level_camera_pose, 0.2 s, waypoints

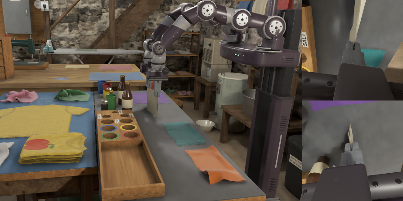R -1 359 1537, 0 100 0, 98 0 21, 2. L 41 357 1341, 0 100 0, 98 0 20, 2. Base. Camera 486, 1 28 96, 100 -3 0
R500590634500600500598500521002 L510589585500600500598500520002 B500500500

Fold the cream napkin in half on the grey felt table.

R499588634500600500598500521001 L509588585500600499598500520001
